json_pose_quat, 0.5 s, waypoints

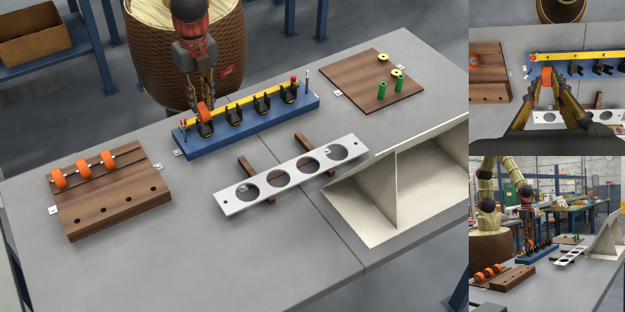R 433 -277 140, -1 0 -100, 24 97 0, 24. Camera 1237 -832 992, -53 43 -73, 67 74 -5
{"arm": {"position": [0.433, -0.277, 0.140], "rotation": [0.003, -0.122, -0.993, 0.002], "gripper": 0.024}}

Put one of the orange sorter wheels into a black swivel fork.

{"arm": {"position": [0.433, -0.277, 0.132], "gripper": 0.014}}
